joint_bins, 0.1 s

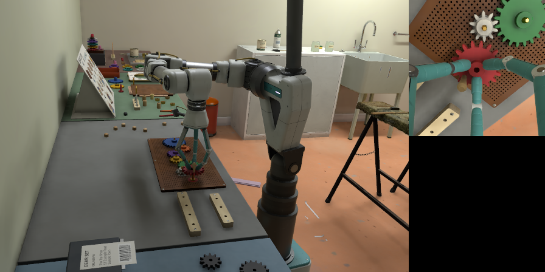R joints 100 21 -85 111 -86 95 84, 397 43 63, -1 0 -100, -99 -11 1, 18, tips 0 -16 199, 14 8 199, -13 7 199. Torso joints 242. Base. Camera 795 1099 625, -35 -86 -37, -93 35 6

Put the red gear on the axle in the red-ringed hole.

128 127 127 128 126 128 128 4 128 128 128 128 128 128 128 128 128 128 128 128 128
